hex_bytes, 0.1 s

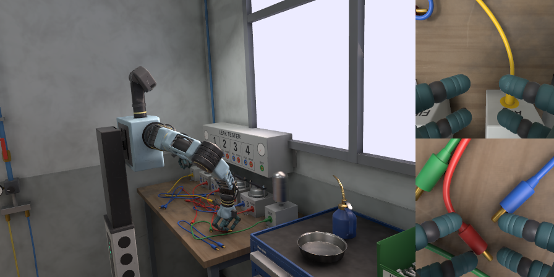R 36 673 1363, -10 99 10, 74 0 67, 29, tips 18 -27 111, 19 19 109, -19 19 108, -19 -14 103. L -194 572 2113, 0 100 0, -44 0 90, 23, tips 19 19 109, 19 -20 109, -19 -20 109, -19 20 109. Base. Camera 674, -1 17 99, 100 7 0

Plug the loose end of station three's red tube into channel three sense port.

8048048017FA7EB7F8BB380B81D7FD8008008008007FD80D8007F380C800800800800800800CB8800800800800800800800800800800800800800800800
